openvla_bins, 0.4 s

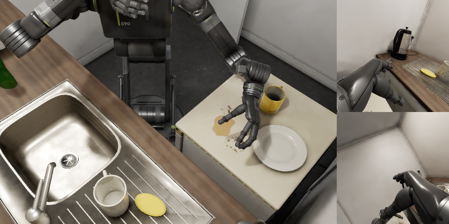R -57 -323 843, 96 26 2, -13 54 -83, 96, tips 15 -12 123, 21 106 124, 4 106 125, -13 107 122, -28 104 102. L 203 67 980, -66 70 27, -41 -64 65, 95, tips 15 8 124, 21 -100 126, 4 -103 125, -13 -103 122, -28 -100 104. Camera 1896, 0 -58 -82

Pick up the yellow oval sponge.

128 129 128 128 128 128 255 128 128 128 128 128 128 128 128 128 128 128 128 128 128 128 77 174 95 131 155 143 252 128 128 128 128 128 128 128 128 128 128 128 128 128 128 128
